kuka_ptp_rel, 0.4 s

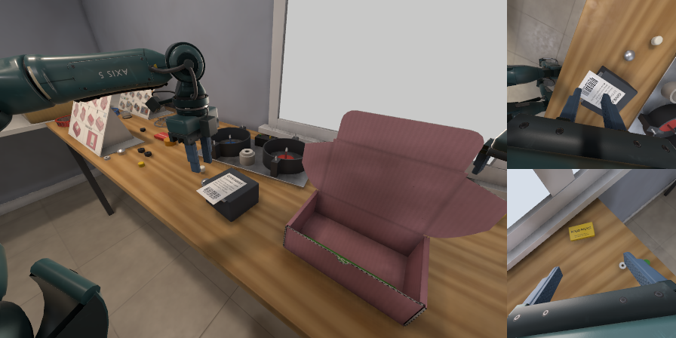R joints 112 49 -101 85 -107 90 -102, 586 -363 964, 38 -35 -86, -68 -73 0, 109. L joints 129 56 -114 103 -67 95 -49, 430 284 962, -1 0 -100, 100 -5 -1, 36. Torso joints 249. Base. Head 21 33. Camera 113 32 1197, 78 30 -55, 35 -94 0

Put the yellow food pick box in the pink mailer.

R: PTP_REL {A1 -7.05, A2 -5.84, A3 -0.89, A4 -16.04, A5 -1.71, A6 -9.11, A7 -6.92}
